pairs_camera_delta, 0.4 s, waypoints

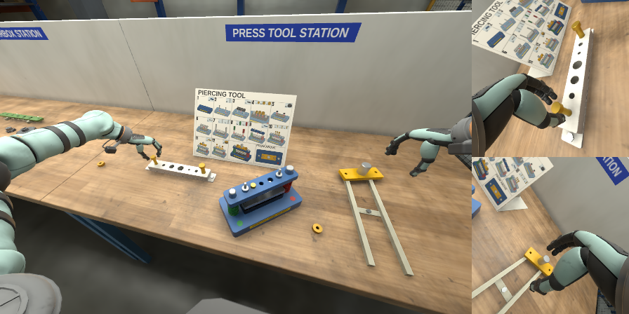R 413 10 409, 3 73 68, -2 -68 73, 61, tips 12 3 104, 20 76 106, 5 76 106. L -340 -5 675, 4 73 68, -84 39 -38, 27, tips 13 -20 105, 20 -60 105, 5 -59 106. Base. Camera 519, -3 -73 -68

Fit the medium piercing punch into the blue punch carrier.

R: position x=+0 y=+0 z=+0 grip=-1 thumb thumb_x=+0 thumb_y=-1 thumb_z=+0 index index_x=+0 index_y=+0 index_z=+0 middle middle_x=+0 middle_y=+0 middle_z=+0 | L: position x=+0 y=+2 z=+1 rotation rx=+0.1 ry=-0.1 rz=+0.0 grip=-27 thumb thumb_x=+0 thumb_y=-10 thumb_z=+0 index index_x=+0 index_y=+9 index_z=+0 middle middle_x=+0 middle_y=+10 middle_z=+0 | base forward=+0 left=+0 turn_left=+0.0
